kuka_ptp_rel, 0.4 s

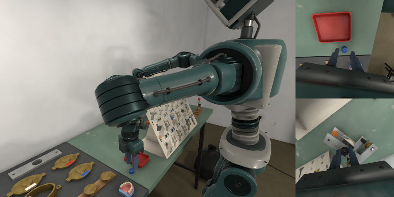R joints 89 6 -107 56 -82 76 -113, 564 -39 131, -1 -1 -100, 31 95 -1, 24. L joints 87 70 -122 119 -109 61 -50, 333 314 45, -1 0 -100, -97 26 1, 35. Torso joints 488. Base. Camera -37 729 510, 54 -78 -32, -82 -57 -1

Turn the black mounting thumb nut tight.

R: PTP_REL {A1 -0.59, A2 -0.30, A3 -0.18, A4 -0.72, A5 -0.11, A6 -0.40, A7 1.59}
R: GRIP(0.0)
L: PTP_REL {A1 -0.02, A2 -0.13, A3 0.01, A4 -0.19, A5 0.14, A6 -0.03, A7 -0.09}
